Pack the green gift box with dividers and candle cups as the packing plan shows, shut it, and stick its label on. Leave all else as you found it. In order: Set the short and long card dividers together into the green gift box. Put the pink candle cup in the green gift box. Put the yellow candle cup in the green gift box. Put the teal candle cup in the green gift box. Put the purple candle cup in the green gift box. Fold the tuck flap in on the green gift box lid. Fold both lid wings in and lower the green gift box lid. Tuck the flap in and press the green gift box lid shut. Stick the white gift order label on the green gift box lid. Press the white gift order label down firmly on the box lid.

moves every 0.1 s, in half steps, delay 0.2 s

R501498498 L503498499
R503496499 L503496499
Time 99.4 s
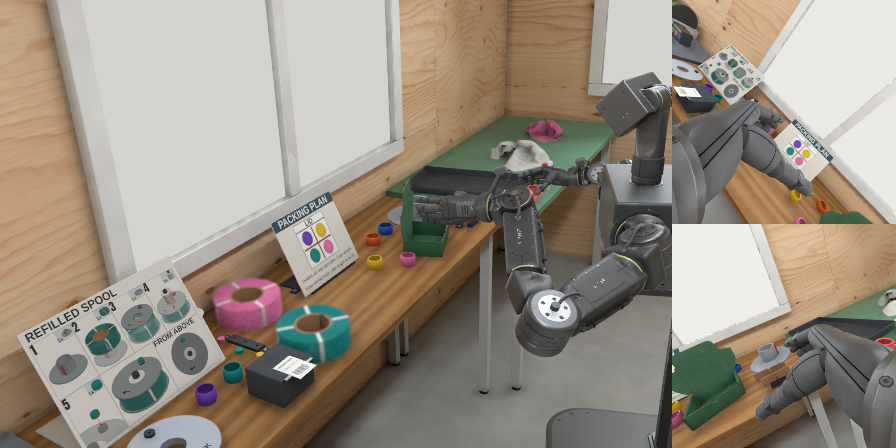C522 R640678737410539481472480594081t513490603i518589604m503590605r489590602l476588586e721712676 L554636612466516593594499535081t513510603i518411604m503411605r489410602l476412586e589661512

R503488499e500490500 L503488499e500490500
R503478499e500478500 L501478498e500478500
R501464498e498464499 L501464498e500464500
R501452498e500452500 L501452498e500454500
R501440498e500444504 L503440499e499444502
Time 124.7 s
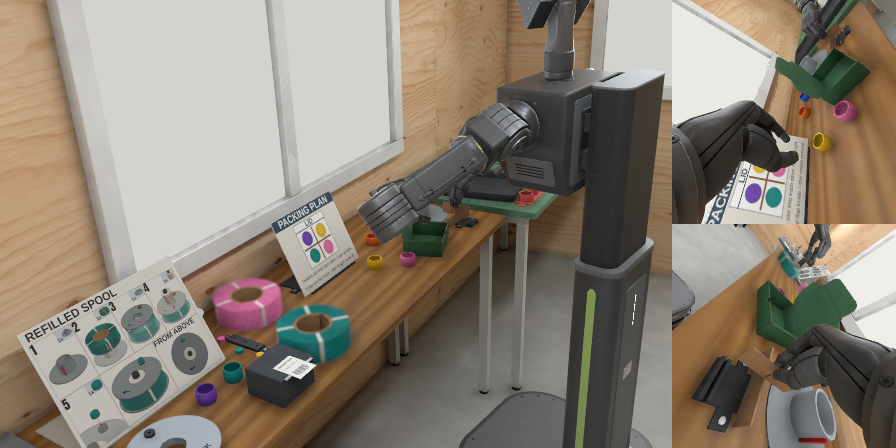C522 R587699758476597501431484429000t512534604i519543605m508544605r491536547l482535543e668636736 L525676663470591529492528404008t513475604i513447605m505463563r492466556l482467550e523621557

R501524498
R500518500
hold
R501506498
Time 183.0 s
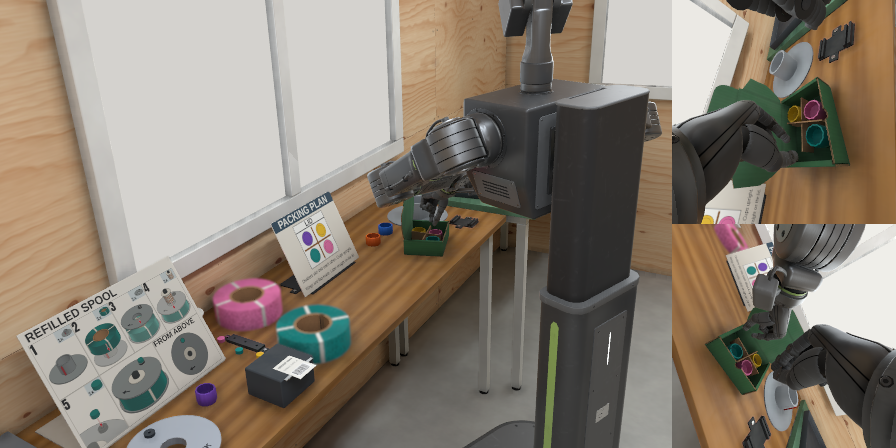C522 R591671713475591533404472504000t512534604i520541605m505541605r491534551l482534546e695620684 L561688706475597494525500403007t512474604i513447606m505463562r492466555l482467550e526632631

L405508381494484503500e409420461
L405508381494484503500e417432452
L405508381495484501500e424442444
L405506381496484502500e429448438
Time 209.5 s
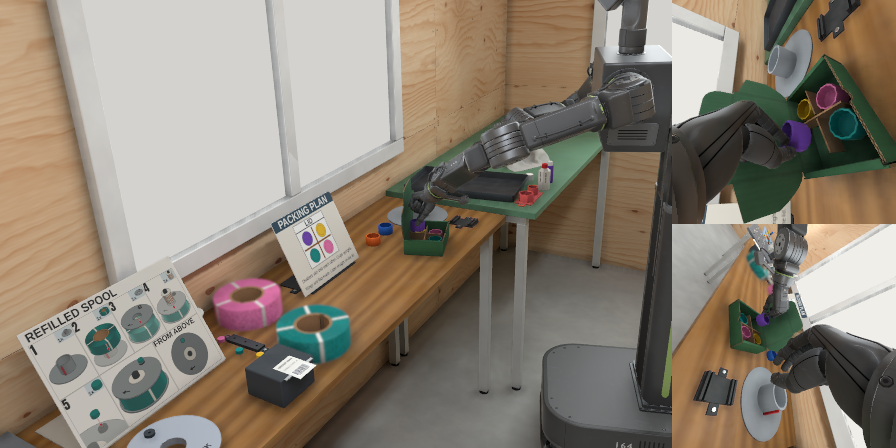C522 R604671759460591509423472442009t513529605i520550605m505551606r492534556l482533550e702636809 L552692714456590495511500401000t513468604i514457605m505462554r491464548l482465544e597614634

L502520497515500502500
L500532496513500501500
L500542496
L501548498
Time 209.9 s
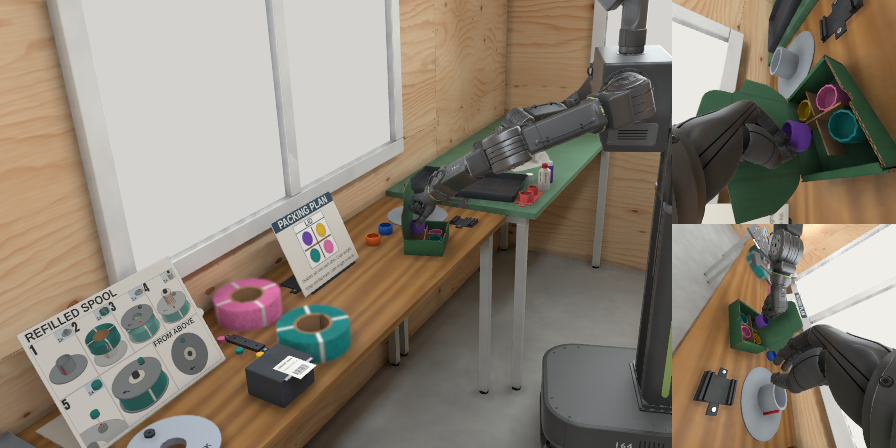C522 R604671759460591509423472442009t513529605i520550605m505551606r492534556l482533550e702636809 L552694714456590500511506401000t513468604i514457605m505462554r491464548l482465544e598616633

L503548499
L503544499502500501500
L504538498
L503530499
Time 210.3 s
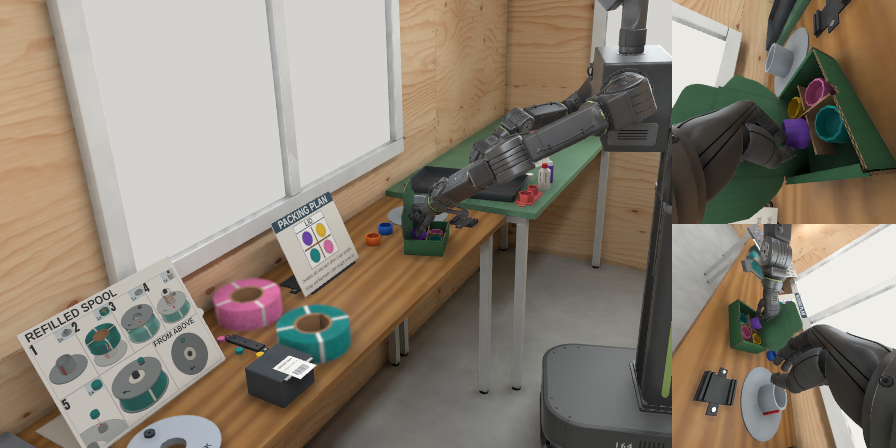C522 R604671759460591509423472442009t513529605i520550605m505551606r492534556l482533550e702636809 L551701714456590503511508401000t513468604i514457605m505462554r491464548l482465544e600623633

L501518498t502492498
hold
hold
hold
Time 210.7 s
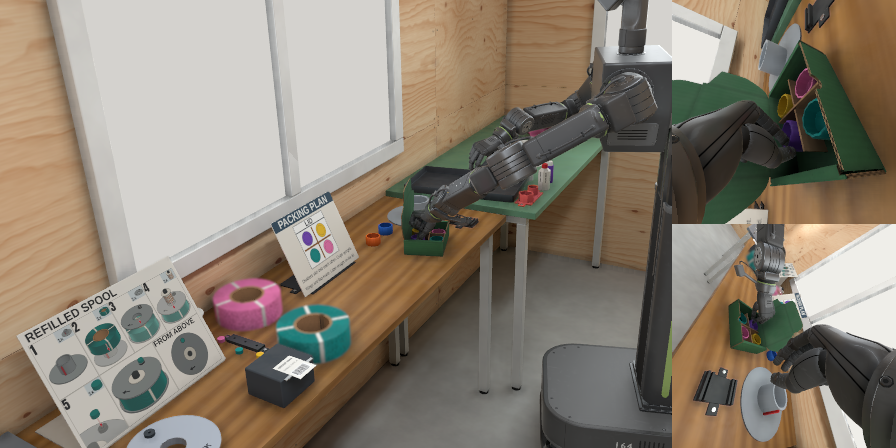C522 R604671759460591509423472442009t513529605i520550605m505551606r492534556l482533550e702636809 L551706714456590503511509401000t513468604i514457605m505462554r491464548l482465544e601627635

hold
Lt501496499i500502500
Lt499500500i500499500
Lt500501500i500499500
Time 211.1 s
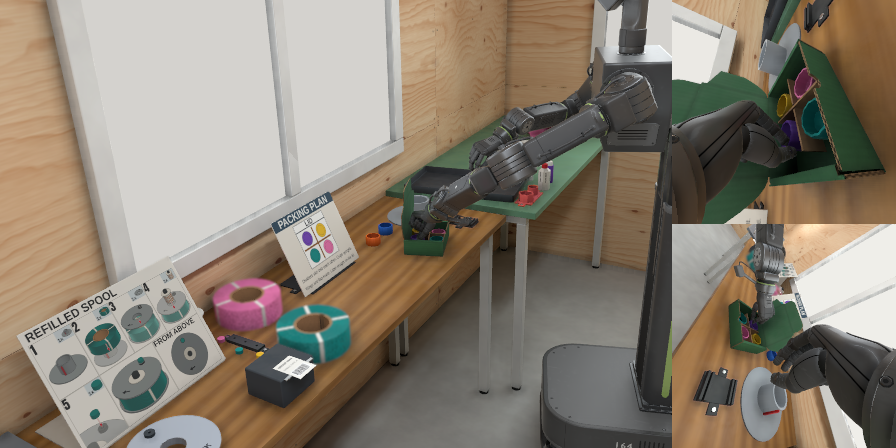C522 R604671759460591509423472442009t513529605i520550605m505551606r492534556l482533550e702636809 L551706714456590503511509401000t513469604i514457605m505462554r491464548l482465544e601627635

Lt500502500i500499500
Lt501503500i500499501
Lt500503500i499498501
Lt500503500i499497500m500500501r500500501l500500501
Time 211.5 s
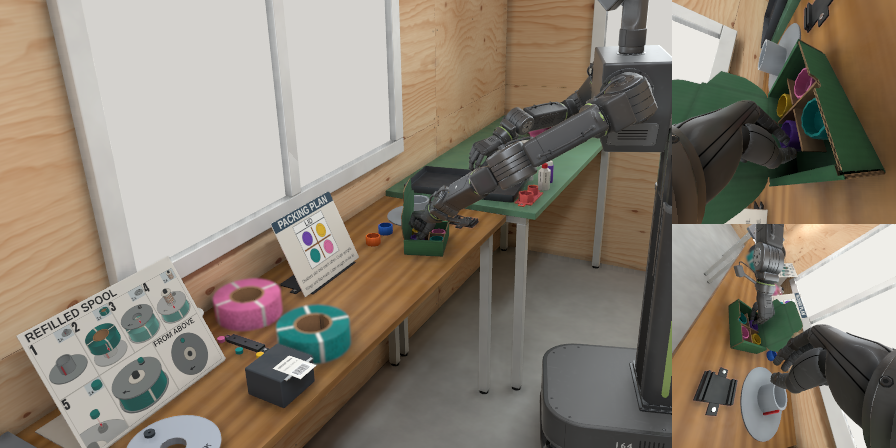C522 R604671759460591509423472442009t513529605i520550605m505551606r492534556l482533550e702636809 L551706714456590503511509401000t513470604i514454606m505462554r491464548l482465544e601627635

Lt500501500i500496499m500501504r500500503l500502502
Lt500498500i500497499m500502504r500502505l500501502
Lt500498500m500500503r500501504
Lm500500502r500501503l501501503
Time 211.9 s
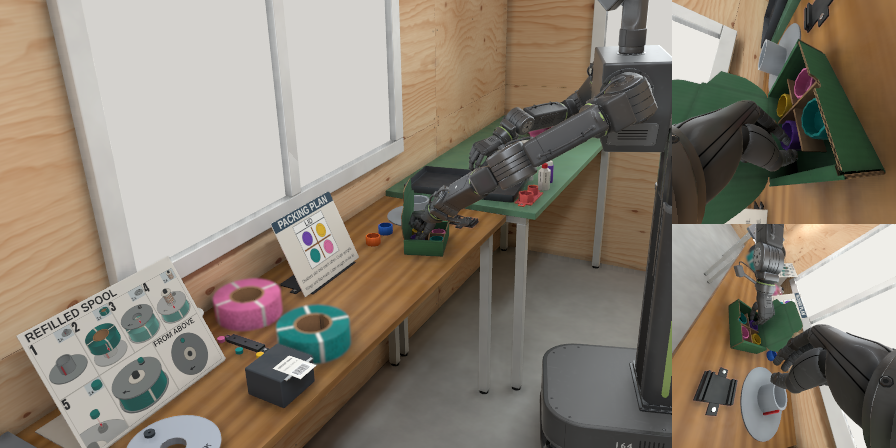C522 R604671759460591509423472442009t513529605i520550605m505551606r492534556l482533550e702636809 L551706714456590503511509401004t513473604i514451606m505463557r491465550l482466545e601627635

Lm500500502
Lm500500502r500500502
Lm500500502l500500501
Lm500500502r500500501l500500501
hold
Lm500500501l500500501
R495496497500504500500t500495500i500505500m500504500 L503488499
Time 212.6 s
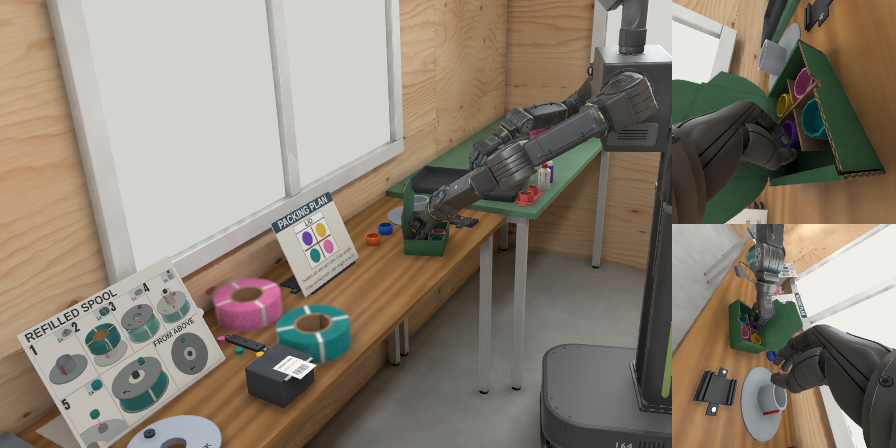C522 R604671759460591509423472442009t513529605i520550605m505551606r492534556l482533550e702636809 L551706714456590503511509401002t513471604i513450605m505464562r491466555l482468549e601627635

R484492495497508498500 L502468497
R468488491494518499500 L507440492502496497500e484454475
R450482487489528498500 L513416482503490490500e482438460
R434476483488536497500 L521410471507484481500
R423472481484540495500 L528416459512476472500
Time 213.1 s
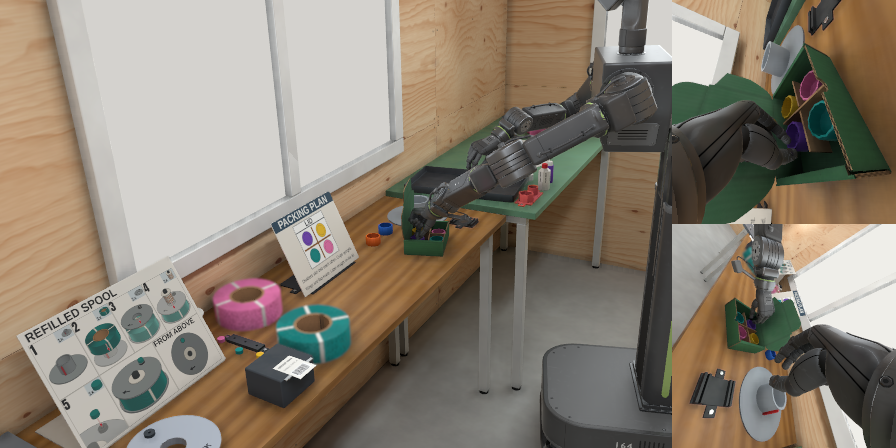C522 R602670759460591510421472446018t512524605i520554605m505554606r492534556l482533550e700639808 L552703714456590503511509401002t513471604i513450605m505464562r491466556l482468550e601624633

R418470478484542495500 L529428454514472467500
R415470479484544495500 L522436453515470462500
R415468479484544495500 L513442457516470461500
R415468479483546497500 L502446460516468461500
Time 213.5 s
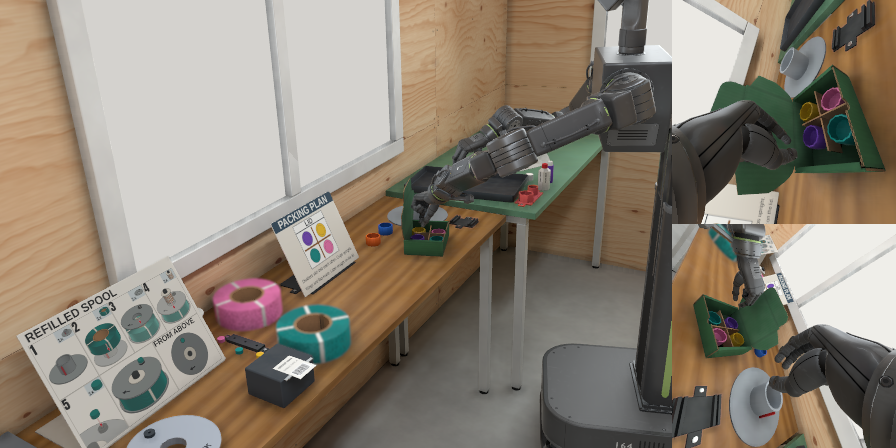C522 R591667756465593510411470465018t513524605i520555605m505554606r492534556l482533550e689649798 L555689709467594503523512403002t513471604i513450605m505464562r491466556l482468550e599615624

R417468480483546497500 L493448464516468461500
R417470480484546495500 L487450467515468462500
R417470480484544495500 L481452468515468462500
R419470481484542495500 L480454470515468462500
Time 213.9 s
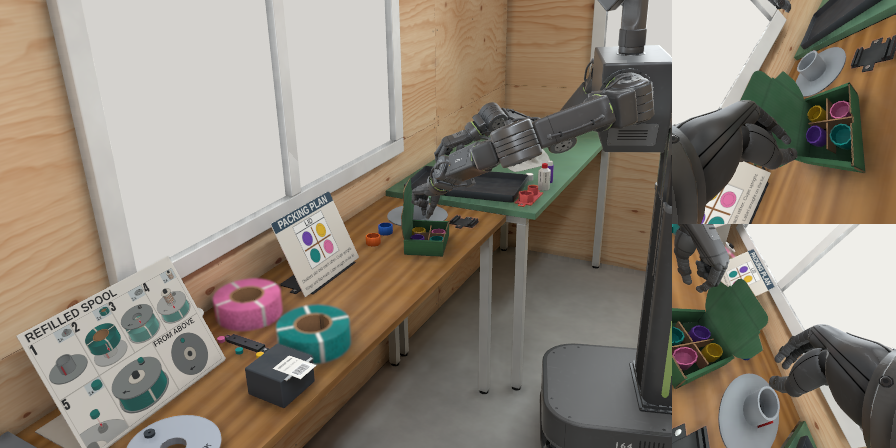C522 R577662754469595509405470491018t513524605i520555605m505555606r492534556l482533550e674655786 L557681702486599507542513410002t513471604i513450605m505464562r491466556l482468550e599607617

R428474484486538496500 L478458471515468462500
R445478487489530498500 L477464473516468463500
R464484491493520500500 L475472476516468463500
R480490495 L474480478517468462500
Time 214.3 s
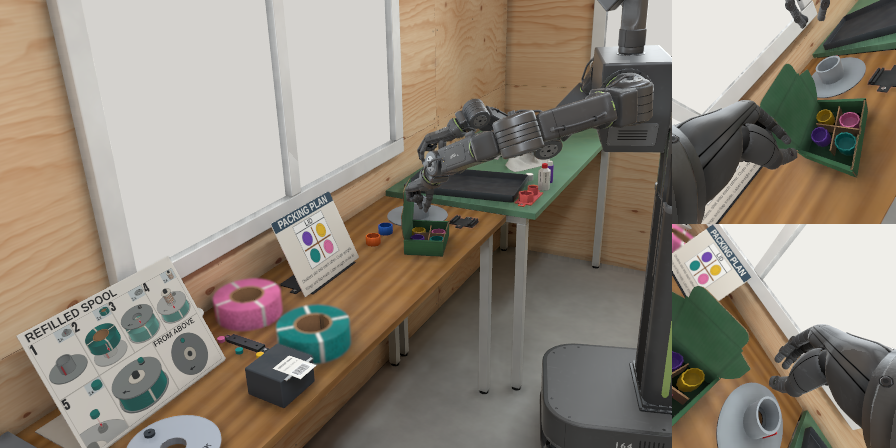C522 R564658751474596507405473515018t513524605i520555605m505555606r492534556l482533550e659655774 L554674698505599515559509420002t513471604i513450605m505464562r491466556l482468550e600602614

L474490478516468461500
R499498502500502500500 L474498478515468462500
L473504480515468462500
L472510481516468463500
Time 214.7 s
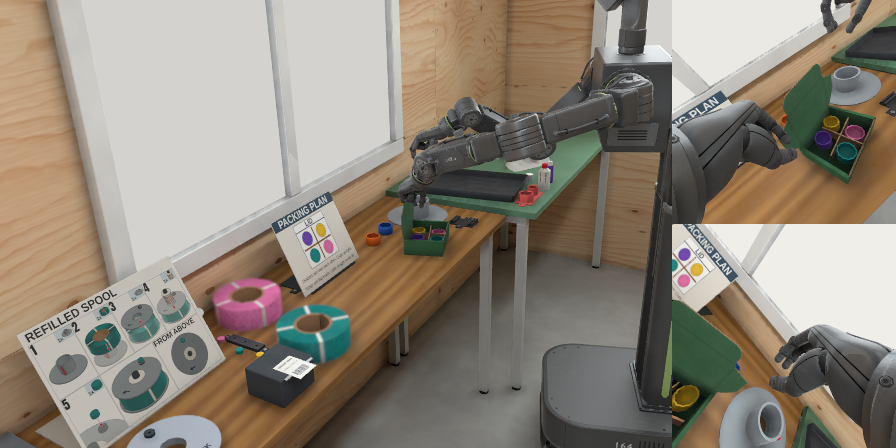C522 R559656750475597507407474524018t513524605i520555605m505555606r492534556l482533550e654653770 L549670694522594526574501432002t513471604i513450605m505464562r491466556l482468550e601604612

L472516484516470463500
L472520484515470465500
L476522486514474469500
L481520489510478475500
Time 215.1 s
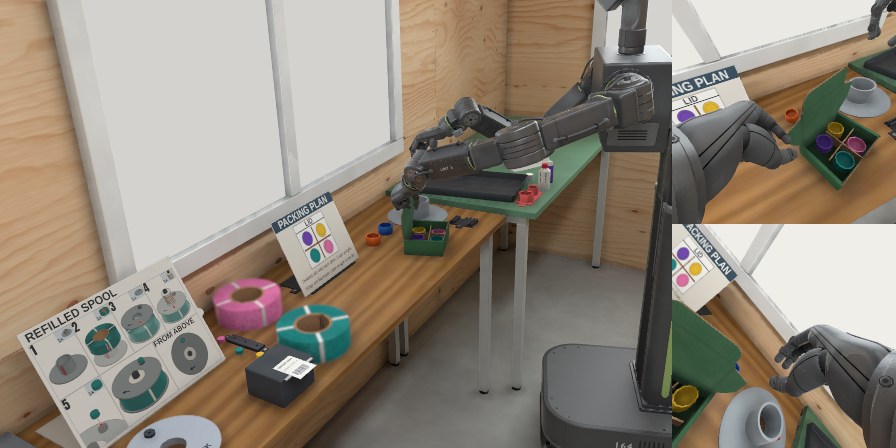C522 R559656750475597507407474525018t513524605i520555605m505555606r492534556l482533550e654653769 L545672691535586538583490445002t513471604i513450605m505464562r491466556l482468550e601608614

L488516493507484483500
hold
hold
L502500501501498498500
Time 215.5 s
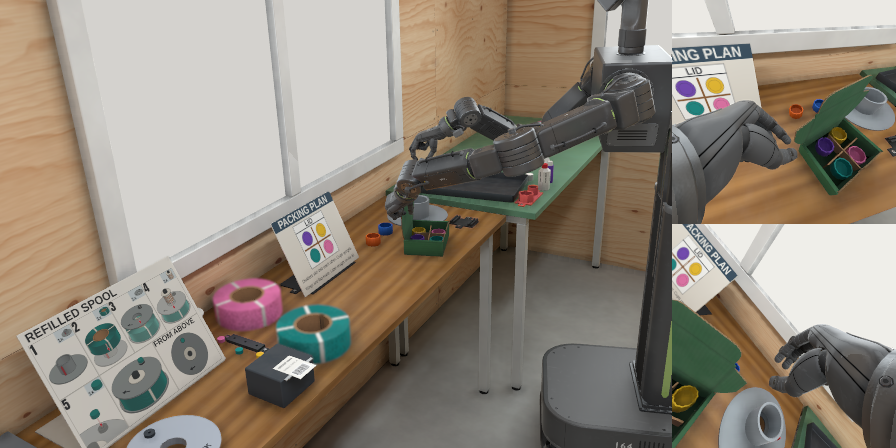C522 R559656750475597507407474525018t513524605i520555605m505555606r492534556l482533550e654653769 L541675690542577548587480455002t513471604i513450605m505464562r491466556l482468550e601613616

hold
hold
hold
hold
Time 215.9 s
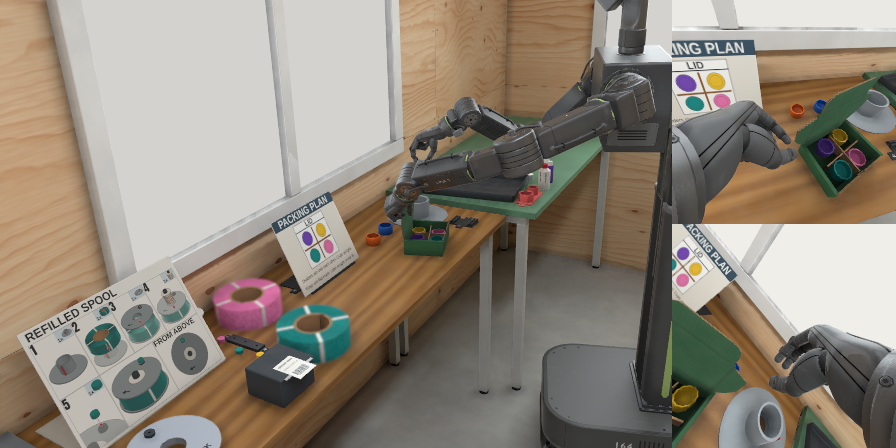C522 R559656750475597507407474525018t513524605i520555605m505555606r492534556l482533550e654653769 L541675690543575550588479457002t513471604i513450605m505464562r491466556l482468550e601614617

hold
L502496501
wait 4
Lt500504501i500494501m500500503
Lt499516502i499482502m499497517
Lt500529501i501473501m498479536
Lt500533498i505471498m499459537
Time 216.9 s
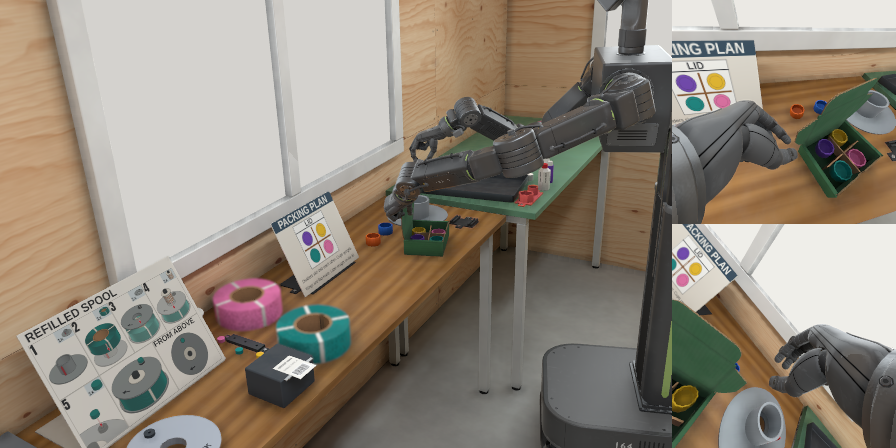C522 R559656750475597507407474525018t513524605i520555605m505555606r492534556l482533550e654653769 L541675690543575550588479457004t513472605i513449606m505464563r491466556l482468550e601613617

Lt501524497i505479497m500452523
Lt500513497i505488497m502470506
Lm502484500
hold
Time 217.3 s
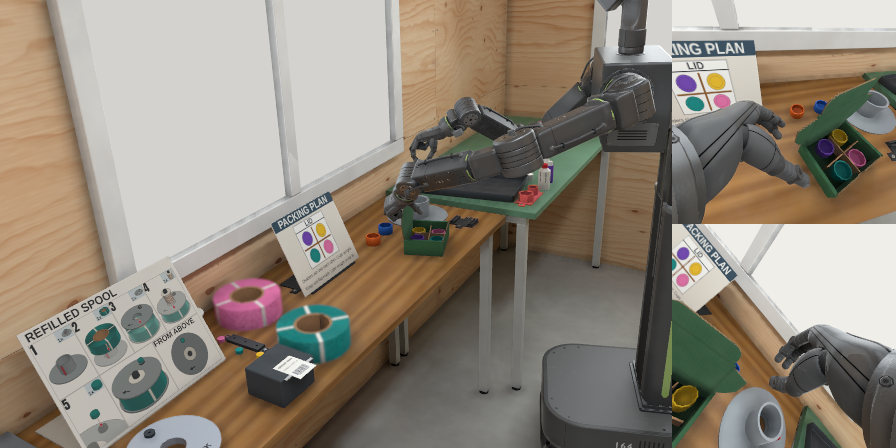C522 R559656750475597507407474525018t513524605i520555605m505555606r492534556l482533550e654653769 L541675690543575550588479457073t513506605i517415605m504426606r491466556l482468550e601613617

L504496500t500498501i501502501m500503500
L507490504498506503500t500492501i501507500m500511500
L510482510498512508500t500488501i500510500m500511500
L517472519496522514500t500489501i500509500m500511500e495482504
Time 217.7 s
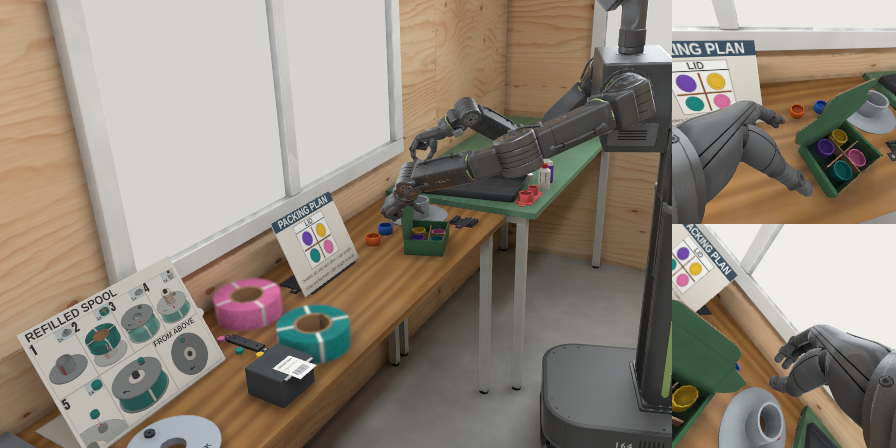C522 R559656750475597507407474525018t513524605i520555605m505555606r492534556l482533550e654653769 L541675690543575550588479457081t513510603i520414606m505412606r491466556l482468550e601613617

L522462526497530521500i500510499m500511499
L524454530496536523500t500496499i500510500m500511500
L528450532497540526500t500497498i500503499m500505500
L528448532496542528500t500493499i500503500m500503500
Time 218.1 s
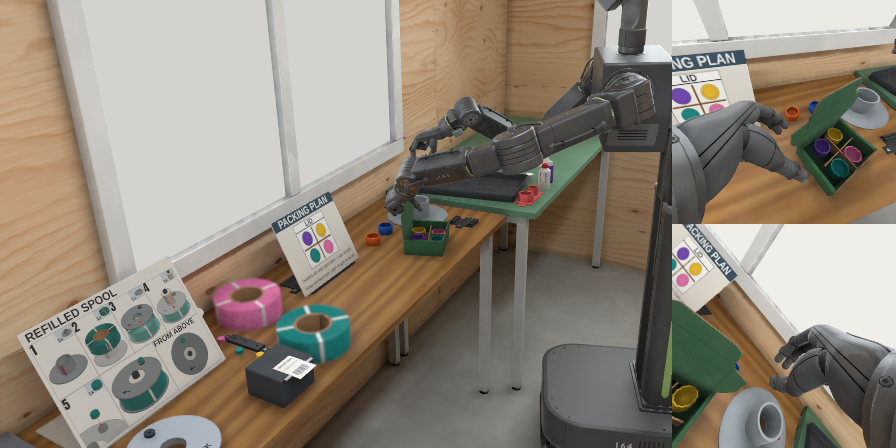C522 R559656750475597507407474525018t513524605i520555605m505555606r492534556l482533550e654653769 L543672692542579544584483449057t513497606i520427606m505427605r491466556l482468550e600611617

L529450533496542528500t500501500
L529456533496542528500t500496500i500506500m500504499r500500499l500499499
L528460535496542528500t500496500i500501500m500501500r500501500l501500500
L528468535496542528500t500496500r500501500
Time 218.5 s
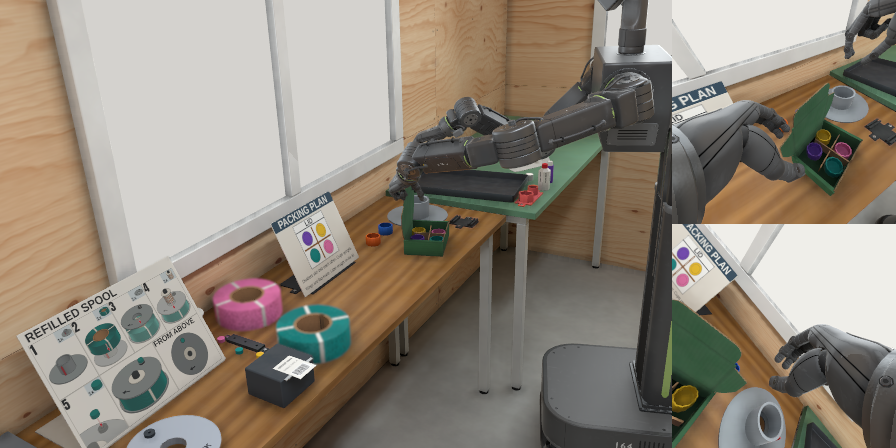C522 R559656750475597507407474525018t513524605i520555605m505555606r492534556l482533550e654653769 L547665697539586534573494432047t513492605i520433605m505434605r491466556l482468550e600608617

L528476535496542528500i500499500r500500501
L529486533496542528500t500498500i500499500m500499500r500499500e490492522
L529494533496542528500
L529504533496542528500
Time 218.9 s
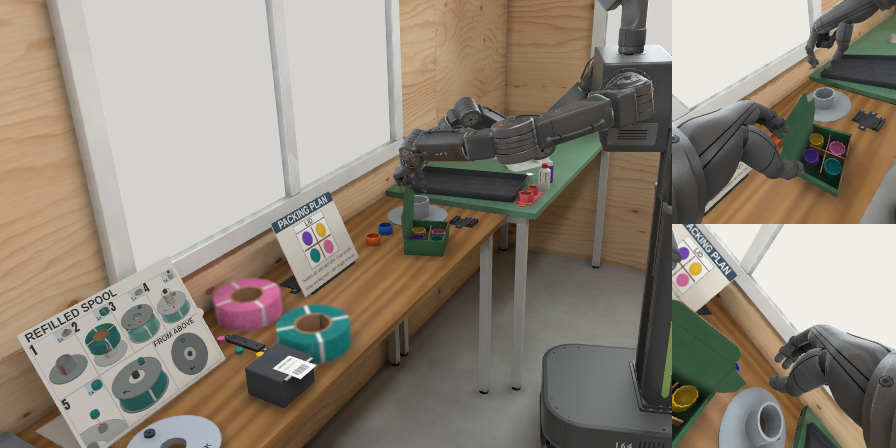C522 R559656750475597507407474525018t513524605i520555605m505555606r492534556l482533550e654653769 L550660702532592523556502417042t513489605i520435605m505435605r492467556l482467550e599606618

L530516531495542525500
L530532531495542525500
L532548532496542528500
L530564531496542528500
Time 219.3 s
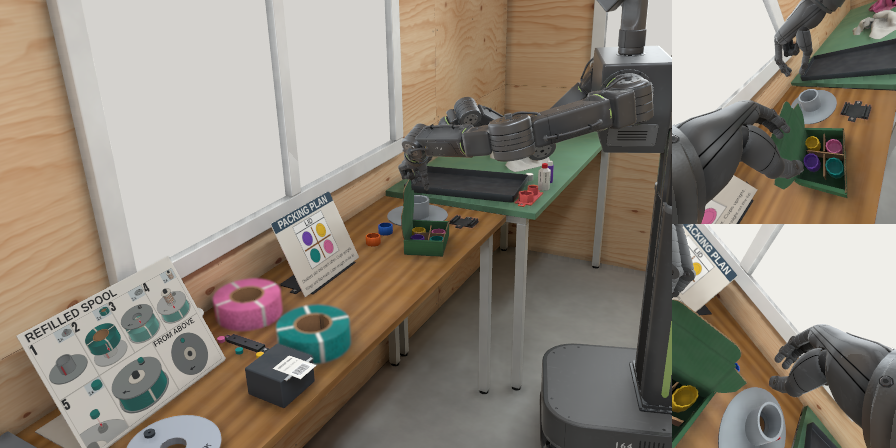C522 R559656750475597507407474525018t513524605i520555605m505555606r492534556l482533550e654653769 L554660706522596515535506406042t513488605i520434605m505434605r492466556l483467550e598606621

L532578532496542528500
L530586531496542528500
L530592531496542528500e505546544
L531596530496542528500e505546547
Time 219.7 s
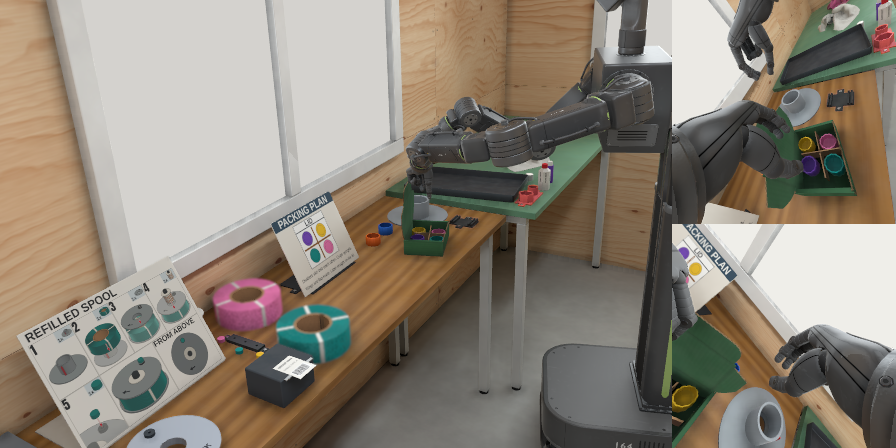C522 R559656750475597507407474525018t513524605i520555605m505555606r492534556l482533550e654653769 L559669711510599509511507401041t513488605i520434605m505434605r492466556l483467550e597611626

L531596530496540528500
L531594530496540528500
L528588528497538526500
L524574523497532521500
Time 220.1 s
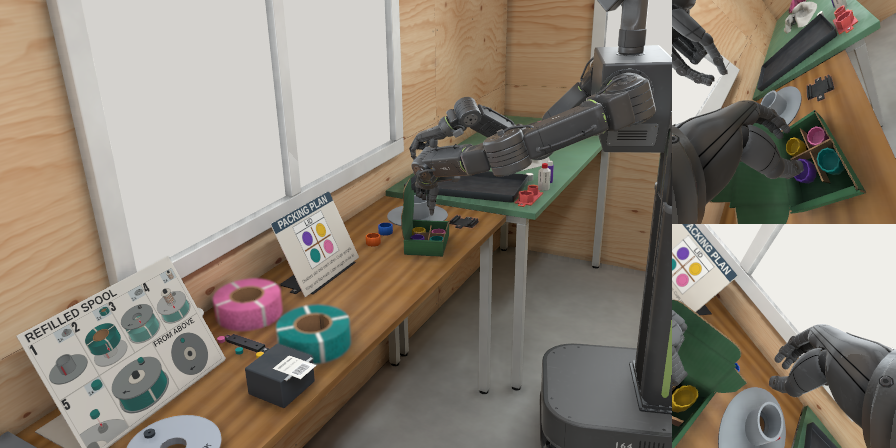C522 R559656750475597507407474525018t513524605i520555605m505555606r492534556l482533550e654653769 L563684716497600505487505401041t513488605i520434605m505434605r492466556l483467550e598618633

L519556515497524517500
L513534510
L509516505499508506500
hold
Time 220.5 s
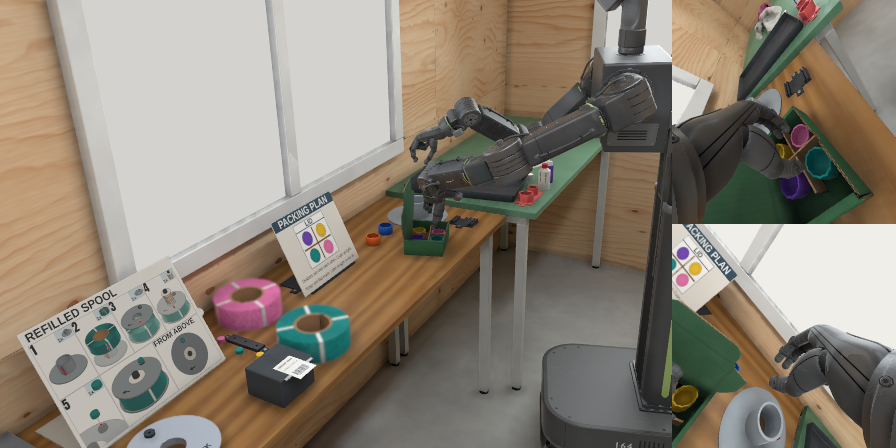C522 R559656750475597507407474525018t513524605i520555605m505555606r492534556l482533550e654653769 L566697720486599505469501405041t513488605i520434605m505434605r492466556l483467550e600626639

hold
hold
hold
L503512499
L503526499
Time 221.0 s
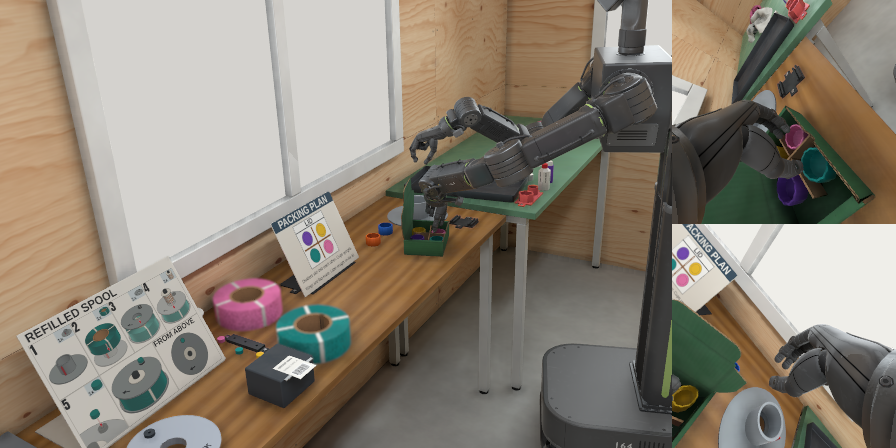C522 R559656750475597507407474525018t513524605i520555605m505555606r492534556l482533550e654653769 L567699720484599505465499406041t513488605i520434605m505434605r492466556l483467550e601627640

L503538499
L500538500
L498532496
L494520494500498500500
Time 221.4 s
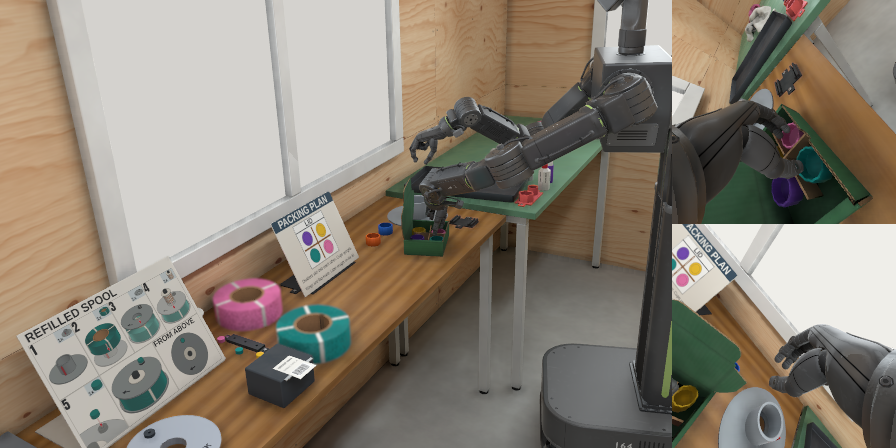C522 R559656750475597507407474525018t513524605i520555605m505555606r492534556l482533550e654653769 L567703720484599505465499406041t513488605i520434605m505434605r492466556l483467550e602629641

L491510492
L486504492
L484500491500498500500
L484498491
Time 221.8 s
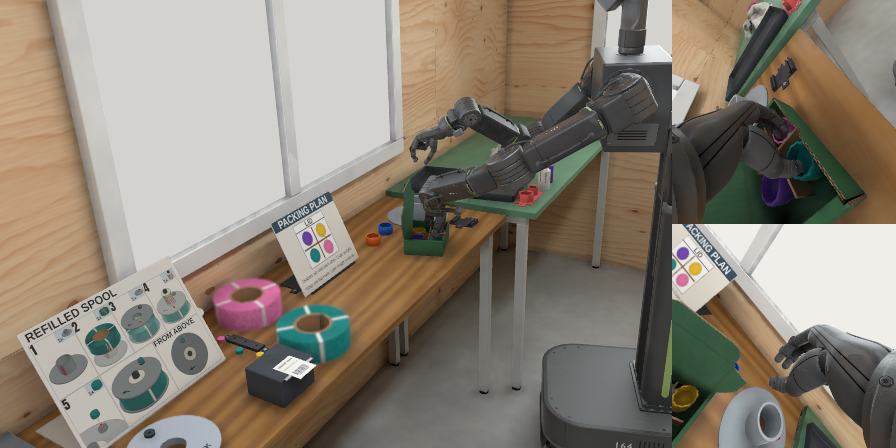C522 R559656750475597507407474525018t513524605i520555605m505555606r492534556l482533550e654653769 L566707720484599505466499406041t513488605i520434605m505434605r492466556l483467550e603632644

L490498494500498500500
hold
hold
hold
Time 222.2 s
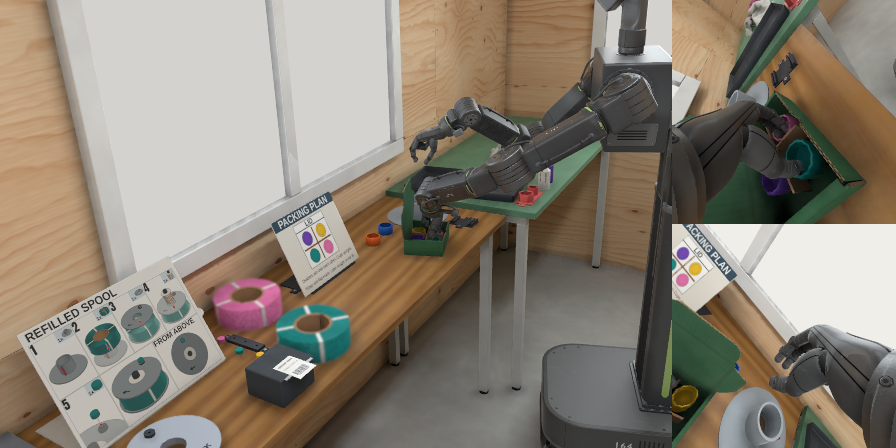C522 R559656750475597507407474525018t513524605i520555605m505555606r492534556l482533550e654653769 L563707719484599505467499406041t513488605i520434605m505434605r492466556l483467550e603632645

L507494500
L511486502
L511474502e491480488
L507462500
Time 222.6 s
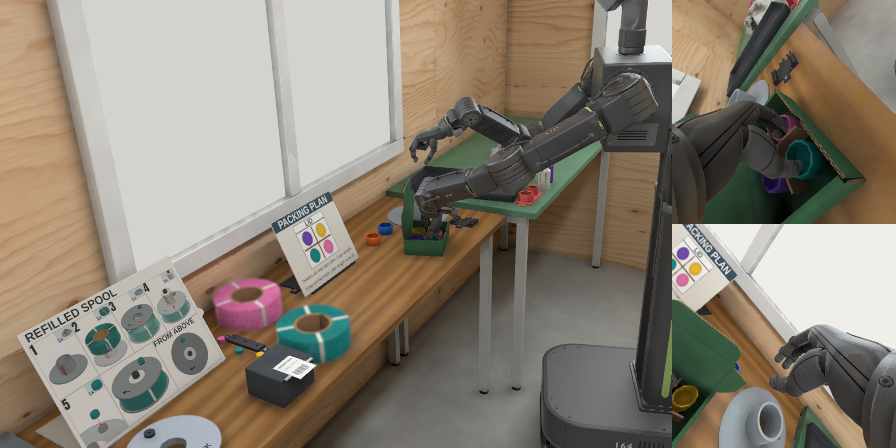C522 R559656750475597507407474525018t513524605i520555605m505555606r492534556l482533550e654653769 L563707719484599505467499406041t513488605i520434605m505434605r492466556l483467550e603632645

L504458500
L504462500
L503472499
hold
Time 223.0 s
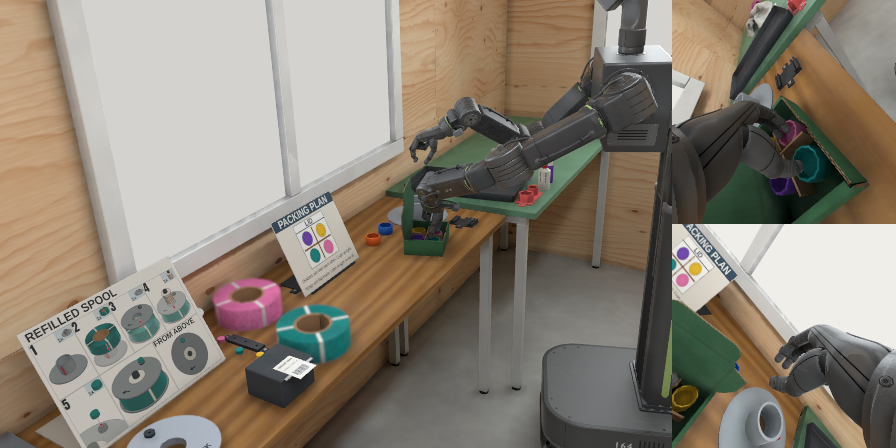C522 R559656750475597507407474525018t513524605i520555605m505555606r492534556l482533550e654653769 L564702719484599505467499406041t513488605i520434605m505434605r492466556l483467550e602628642

hold
hold
hold
L502494492501494498500t500497500i500503500m500503500
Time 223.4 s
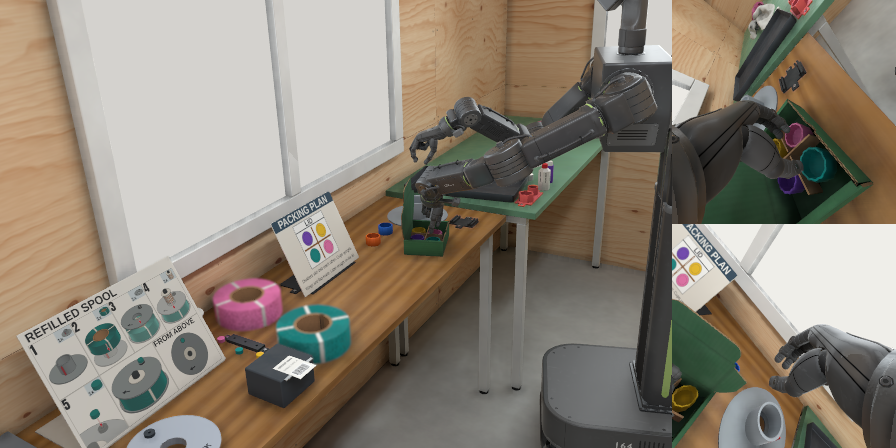C522 R559656750475597507407474525018t513524605i520555605m505555606r492534556l482533550e654653769 L564699719484599505467499406041t513488605i520434605m505434605r492466556l483467550e601627640

L502488485502486492500t500491500i500508500m500508500
L499480474504476486500t500488500i500512500m500512500
L497472466504470481500t500495499i500502500m500502500r500500499
L498468460504464477500i500501500m500501500r500501500
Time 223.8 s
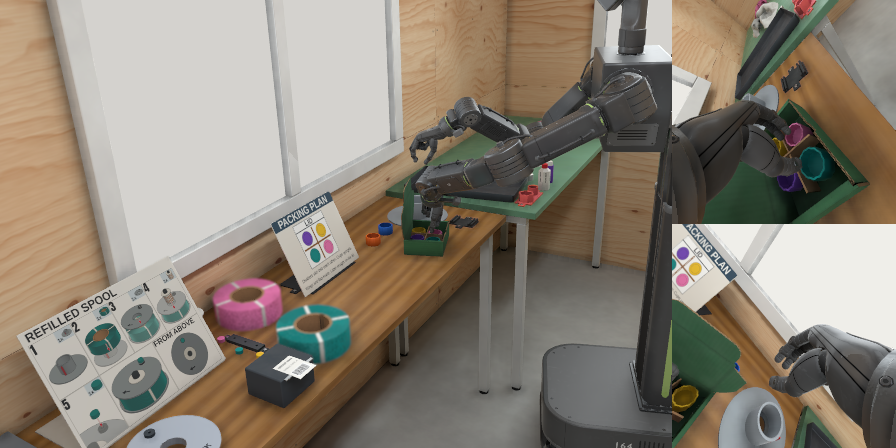C522 R559656750475597507407474525018t513524605i520555605m505555606r492534556l482533550e654653769 L564698717486599505471501404031t513482605i520439605m505439605r492466556l483467550e601626639

L497464457505460475500t500499500i500501500m500501500
L494464455504458472500t500496499i500504499m500504499r500500499e500478452
L491466456504458472500t500500501i500502500m500502500r500499500e500478456
L489468459504458472500t500501500e501480462
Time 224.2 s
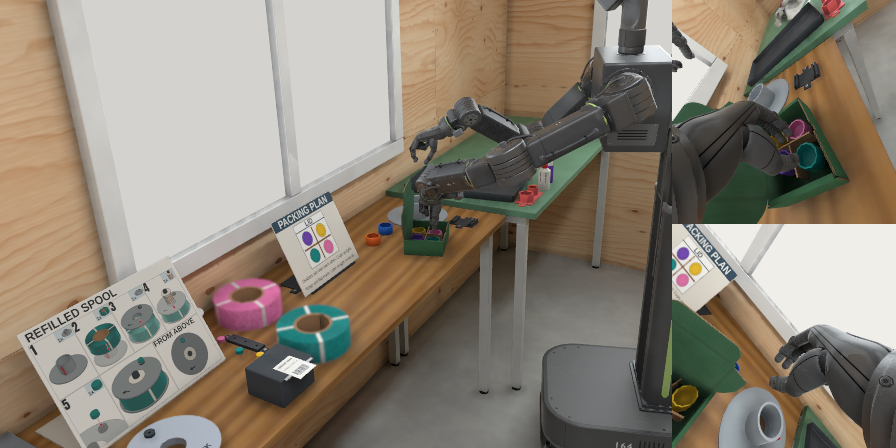C522 R559656750475597507407474525018t513524605i520555605m505555606r492534556l482533550e654653769 L563694711497600505491505401023t513478604i520443605m505443605r492467555l483468550e601624632

L488470461504458472500t500497500i500502500m500501500r500500499l500500499e502482464
L484470463506458473500t500498500i500502500m500502500r500501500l500499500
L483472465506458473500t500498500m500501500r500501500
L480474467506458473500t500494498i499503499m500503499r500500499l500500499
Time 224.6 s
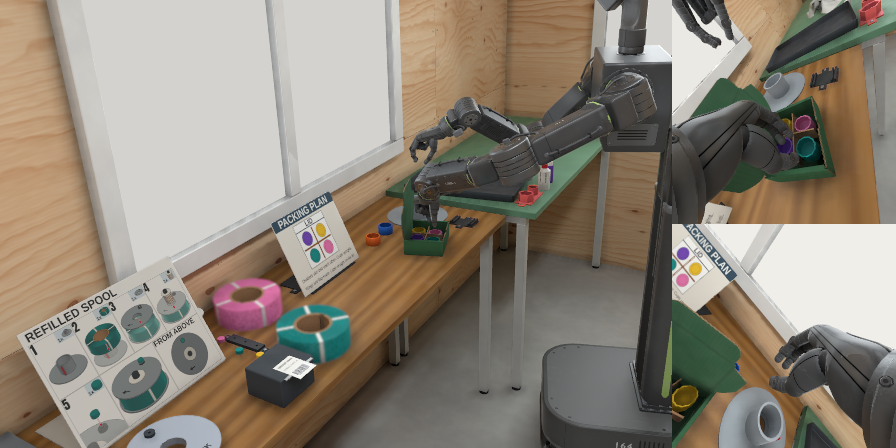C522 R559656750475597507407474525018t513524605i520555605m505555606r492534556l482533550e654653769 L562689705510599509515507401018t513476604i520446605m505445605r492466555l482467550e601620624

L479476469504458472500t500499500i500501500m500501500r500499500l500501500
L477476473504458472500i500499500
L474478473504458472500t500503501m500499501r500500501l500500501
L473478475504458472500
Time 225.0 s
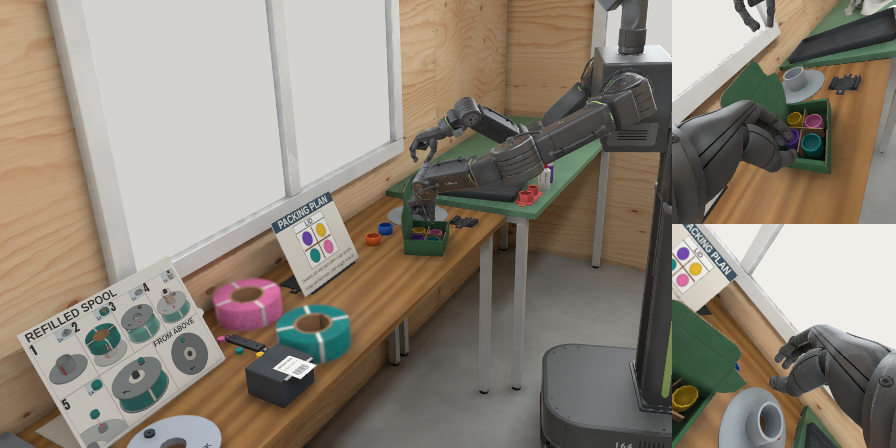C522 R559656750475597507407474525018t513524605i520555605m505555606r492534556l482533550e654653769 L558685700522596515538506408013t513473604i520448605m505447605r492466555l482467549e601618619

L473480475506458473500
L472480477506458473500e500488493
L469482478506458473500e497486498
L468482479504458472500
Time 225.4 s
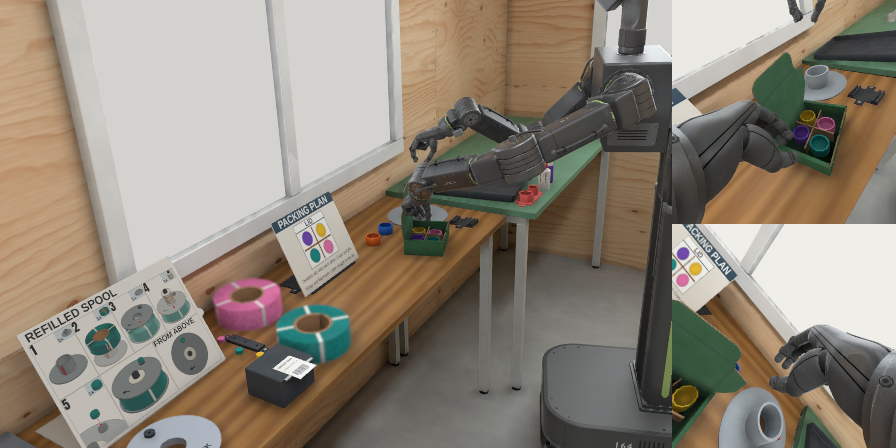C522 R559656750475597507407474525018t513524605i520555605m505555606r492534556l482533550e654653769 L554681696532592524559501419017t513475604i520446605m505446605r492466555l482467550e602617617

L467482481503458474500
L467484481503458474500
L467484481503458474500
L469484482505458475500
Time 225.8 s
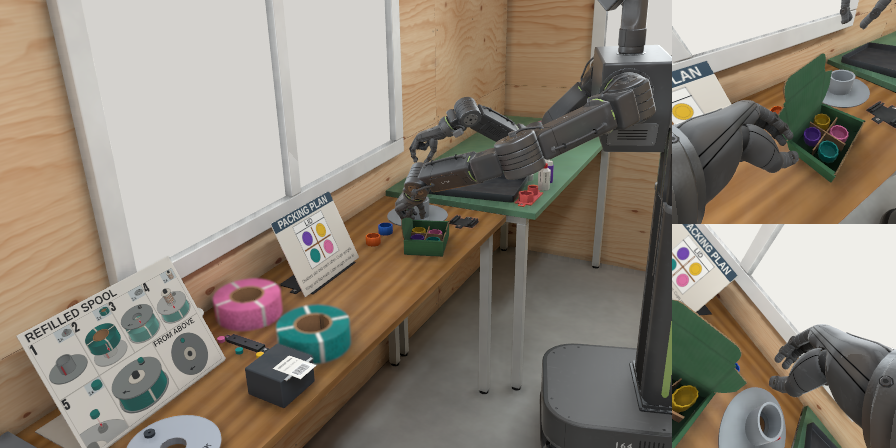C522 R559656750475597507407474525018t513524605i520555605m505555606r492534556l482533550e654653769 L549679693539585535575492434017t513475604i520446605m505446605r492466555l482467550e601614616

L471484483505460475500
L476486486503468479500
L483490490503476483500
L490492494501484491500
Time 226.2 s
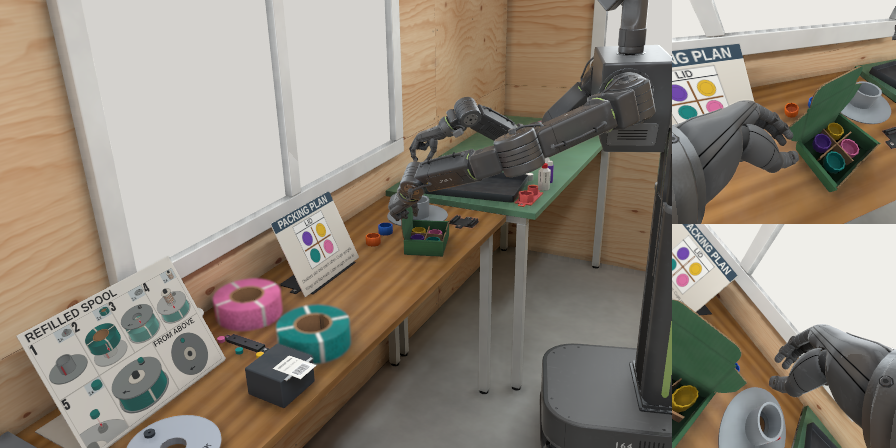C522 R559656750475597507407474525018t513524605i520555605m505555606r492534556l482533550e654653769 L544676691541579546586482452017t513475604i520446605m505446605r492466555l482467550e601613616

hold
hold
hold
L503498502500500500500
